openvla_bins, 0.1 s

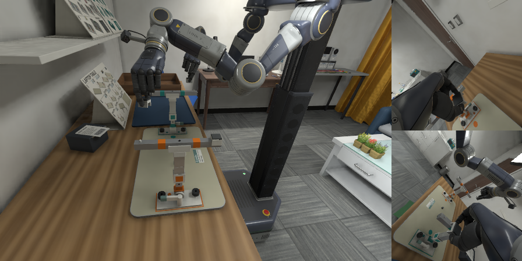R -29 -244 846, -33 90 29, 14 35 -92, 11, tips 15 28 124, 15 64 125, 7 45 63, -10 43 56, -22 42 51. L -145 -85 502, -5 93 36, 14 -35 93, 12, tips 15 -28 124, 15 -64 125, 7 -45 62, -10 -43 56, -22 -42 51. Base. Camera 1298, 5 -86 -51

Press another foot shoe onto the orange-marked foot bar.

132 137 127 128 128 127 0 128 128 128 128 128 128 128 128 128 128 128 128 128 128 128 129 144 113 126 113 122 0 128 128 128 128 128 128 128 128 128 128 128 128 128 128 128 128 128 128
